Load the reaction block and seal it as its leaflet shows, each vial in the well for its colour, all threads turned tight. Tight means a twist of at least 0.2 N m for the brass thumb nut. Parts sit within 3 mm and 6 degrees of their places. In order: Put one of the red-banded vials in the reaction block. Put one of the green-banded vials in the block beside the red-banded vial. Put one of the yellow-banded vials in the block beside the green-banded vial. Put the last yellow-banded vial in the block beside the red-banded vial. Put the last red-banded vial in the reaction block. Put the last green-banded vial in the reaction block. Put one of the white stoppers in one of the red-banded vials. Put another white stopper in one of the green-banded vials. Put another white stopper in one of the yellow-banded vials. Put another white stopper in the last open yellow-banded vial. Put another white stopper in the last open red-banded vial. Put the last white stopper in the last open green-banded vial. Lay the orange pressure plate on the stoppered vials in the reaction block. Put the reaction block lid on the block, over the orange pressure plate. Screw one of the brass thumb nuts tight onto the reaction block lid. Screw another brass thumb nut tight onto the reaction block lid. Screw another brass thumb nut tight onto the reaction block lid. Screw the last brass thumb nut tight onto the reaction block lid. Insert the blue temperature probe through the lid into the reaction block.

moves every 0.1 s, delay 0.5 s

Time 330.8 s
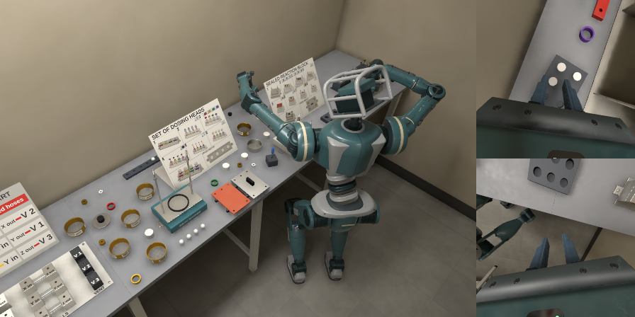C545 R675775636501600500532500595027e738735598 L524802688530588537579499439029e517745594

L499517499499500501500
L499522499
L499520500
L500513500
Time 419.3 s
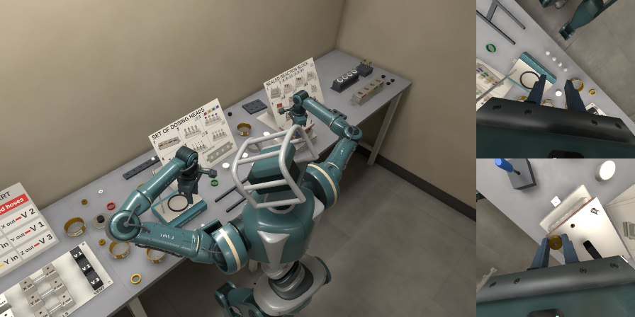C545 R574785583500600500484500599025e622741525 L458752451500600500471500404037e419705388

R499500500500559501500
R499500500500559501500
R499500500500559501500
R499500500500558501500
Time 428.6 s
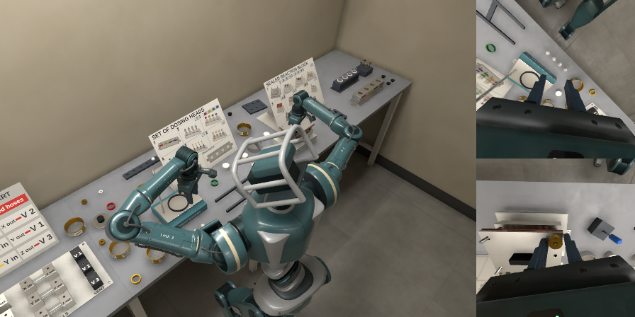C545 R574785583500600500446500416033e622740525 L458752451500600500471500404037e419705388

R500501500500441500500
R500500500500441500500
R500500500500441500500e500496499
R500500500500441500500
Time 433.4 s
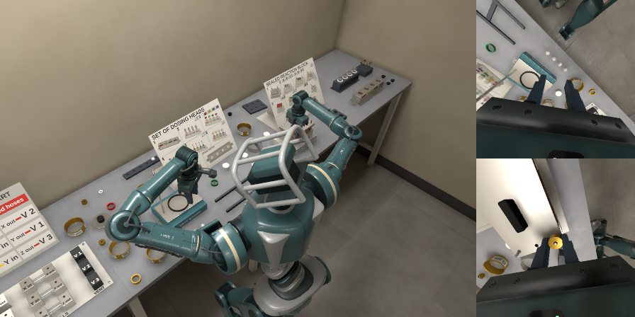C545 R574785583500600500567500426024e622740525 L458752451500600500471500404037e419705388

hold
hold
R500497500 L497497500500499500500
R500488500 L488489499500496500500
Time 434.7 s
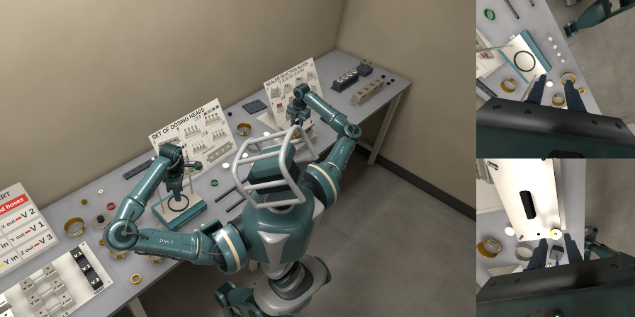C545 R574775583500600500574500433033e620738526 L444747450501600500506500400037e418708381

L454502496500458501500e499502498
L454506496500461501500e499503501
L454517496500468501500
L457528497500477500500
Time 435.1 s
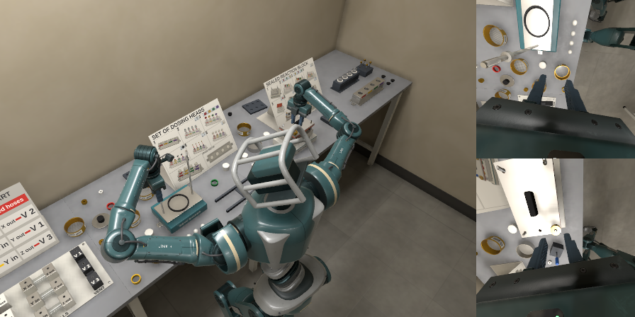C545 R574771583500600500574500433033e620736526 L424746448501600500564500423037e418711376

L463538497500489500500
L468544497
L469546497
L470545497
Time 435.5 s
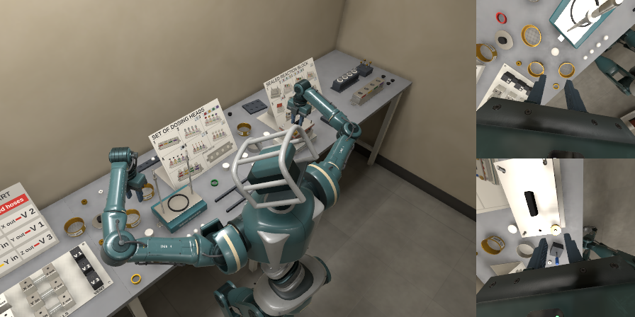C545 R574771583500600500574500433033e620736526 L404747446500600500597500475037e418713375

L470545498e493521505
L470545498e492524508
L470546497e494518510
L470546497
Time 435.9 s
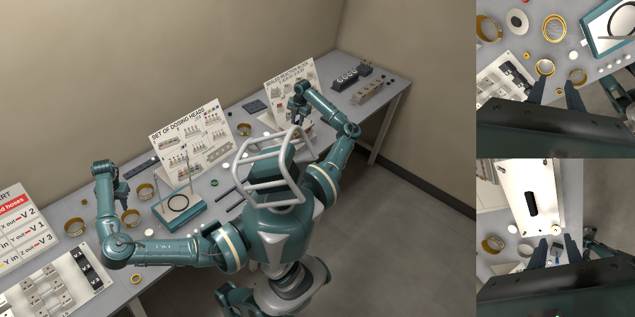C545 R574770583500600500574500433033e619737526 L387763444501600500600499497037e415719376

L472543498
L474540499
L480530499
L487519500
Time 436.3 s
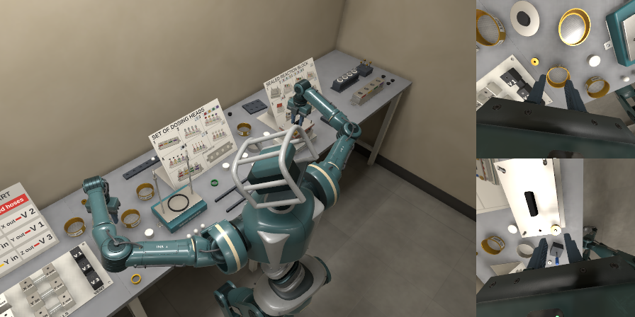C545 R574770583500600500574500433033e619736526 L374782443501600499600499497037e412727379

L495508501
L499502501
hold
hold
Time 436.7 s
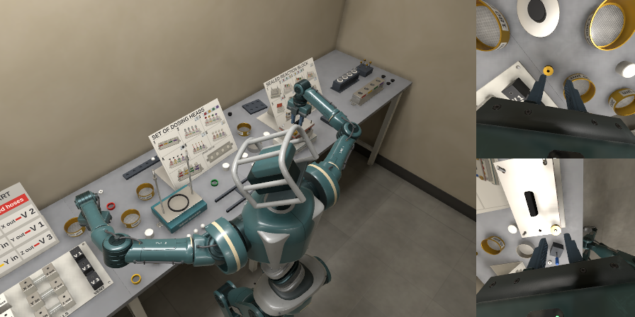C545 R574771583500600500574500433033e620736526 L361801441501600499600499497037e410733386

L500502500500495500500
L500505499500491500500
L501507499500488500500
L501508499500486500500
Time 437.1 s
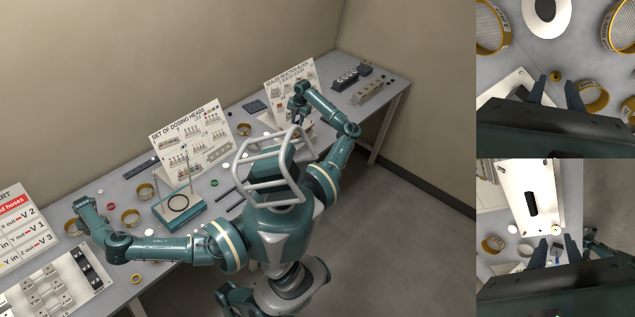C545 R574771583500600500574500433033e620736526 L358806441500600500600500496037e409736389

L500511499500488500500
L500514500500492500500
L501514500
L500513500501499500500
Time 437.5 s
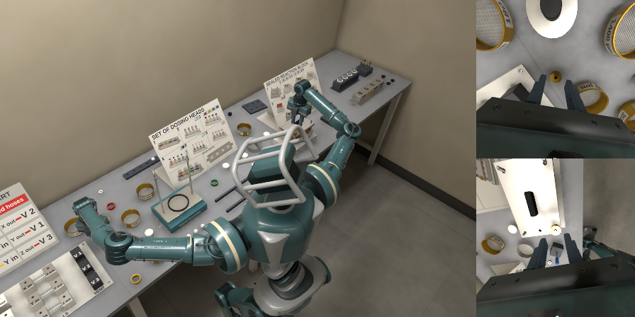C545 R574771583500600500574500433033e620736526 L358808441500600500600500505037e409736389

L500508500
hold
hold
L500500500500500500481
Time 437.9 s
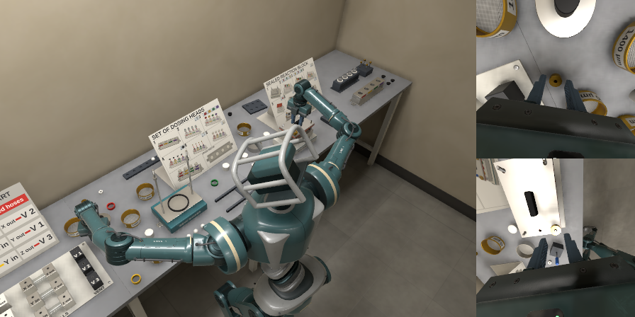C545 R574771583500600500574500433033e620736526 L358813441500600500598500521037e409738389

hold
hold
hold
hold
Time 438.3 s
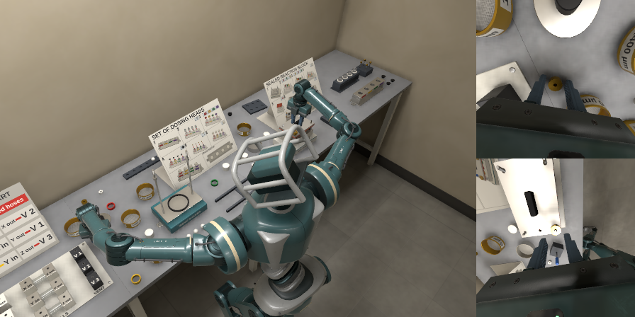C545 R574771583500600500574500433033e620736526 L358816441500600501598500521037e409739390

L500500500500500500492
hold
hold
L501487500
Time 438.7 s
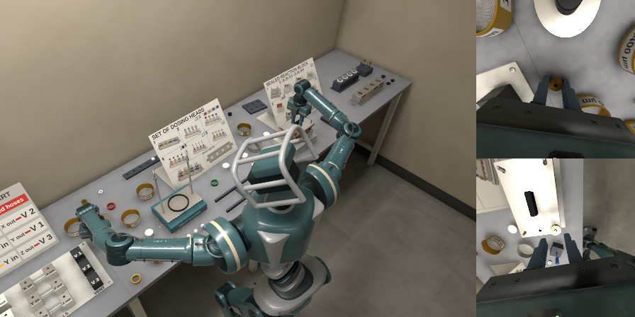C545 R574771583500600500574500433033e620736526 L358816441500600501598500521025e409739390

L503473500
L507461501
L512455501e503480488
L514451502
L515450502499500500500
L515450502
L515450502
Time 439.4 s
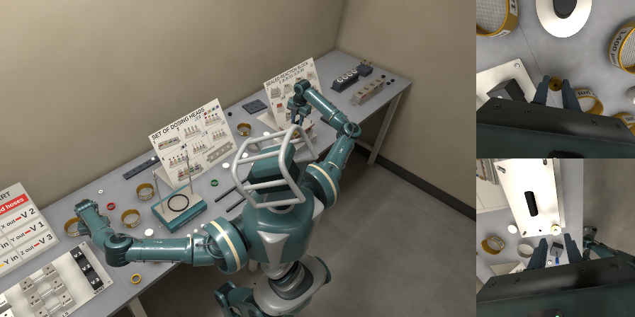C545 R574771583500600500574500433033e620736526 L359808441500600501598500521025e409737388

L515450502
L515450502
L515450502e506481501
L515451502
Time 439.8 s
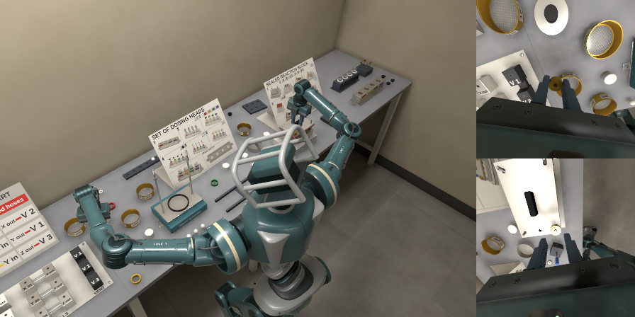C545 R574771583500600500574500433033e620736526 L365787442500600500598500521025e411729382

L520454502500504500500
L527458503500509500500
L537472504500518500500
L546486505499527500500
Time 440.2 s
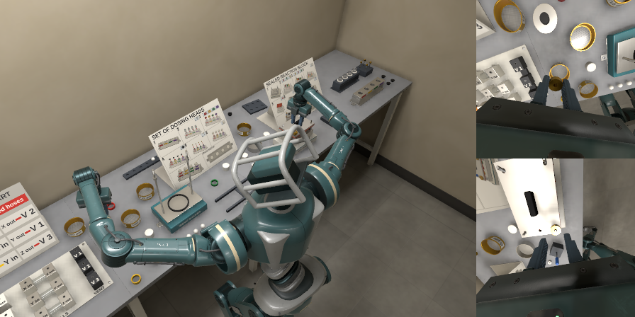C545 R574771583500600500574500433033e620736526 L372765442500600500598500521025e413723380

L550495505499532499500
L552499505500534499500
L553501505500535499500e502498494
L552501505500534499500e502495498
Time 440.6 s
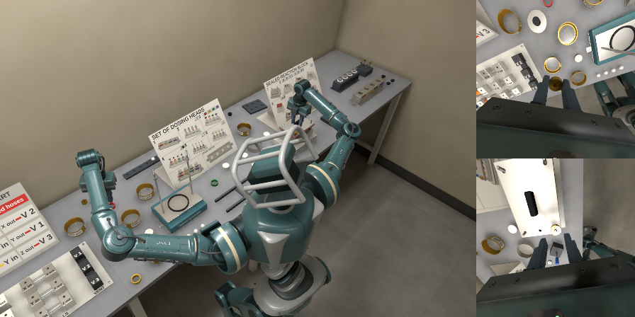C545 R574770583500600500574500433033e619737526 L382746443499600501599500511025e415716380

L553501506499534499500e501495504
L553502506500535499500e501495506
L553504505500534499500e502493508
L550509505500531499500
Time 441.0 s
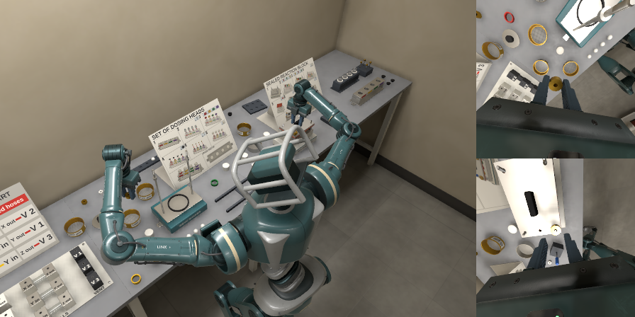C545 R574770583500600500574500433033e619737526 L404743446499600500593501463025e416715377

L543523505500524499500
L533537503500514499500
L523544502500507499500
L516544501
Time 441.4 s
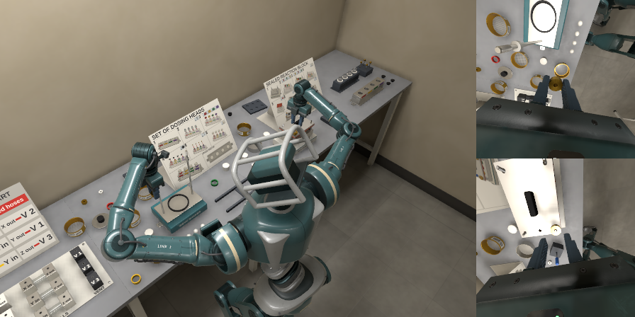C545 R574771583500600500574500433033e619736526 L427744448499600500563500422025e417713377

L511535501
L508523501e498503502
L504511500500500499500
hold
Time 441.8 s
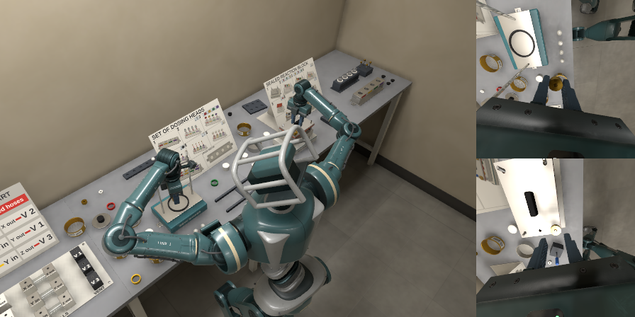C545 R574771583500600500574500433033e619737526 L443755450499600499537500407025e416712381

L500500500
hold
hold
B500498498
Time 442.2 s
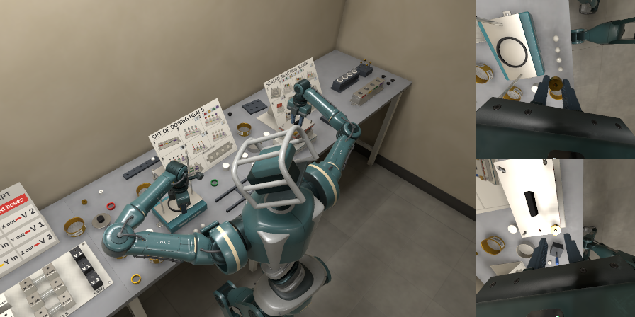C545 R574771583500600500574500433033e619737526 L448769450499600499536500407025e415716384

B499494495
B499489491
B498484488
B497481485
B497477482
B497474479
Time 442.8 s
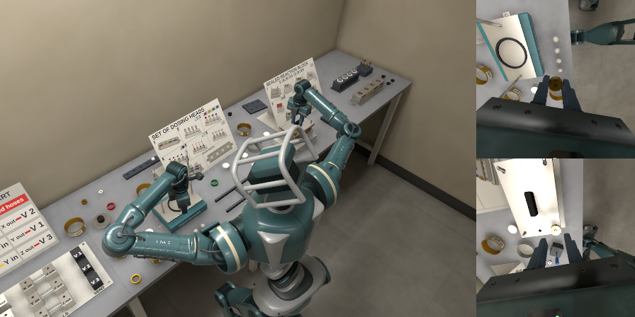C545 R575770583500600500574500433033e620737526 L448769451500600499536500407025e415716384

B496470477
B495468475
B495466472
B495464471
